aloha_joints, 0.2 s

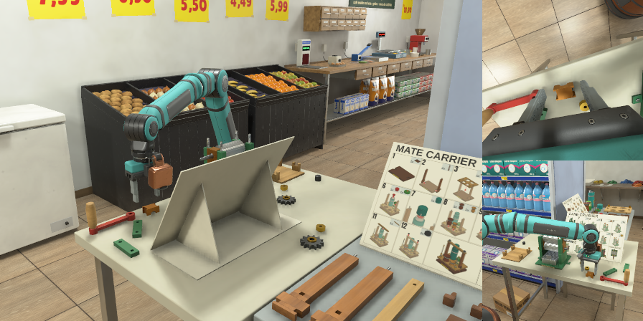R joints 46 24 78 0 78 -62, 641 -594 874, 0 0 -100, -27 96 0, 66. Base. Camera 1889 -863 1401, -85 42 -31, 44 90 0
[0.798, 0.413, 1.358, 0.003, 1.366, -1.074, 0.60, 0.000, 0.000, 0.000]

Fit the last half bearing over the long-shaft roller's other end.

[0.797, 0.421, 1.385, 0.003, 1.331, -1.073, 0.60, 0.000, 0.000, 0.000]
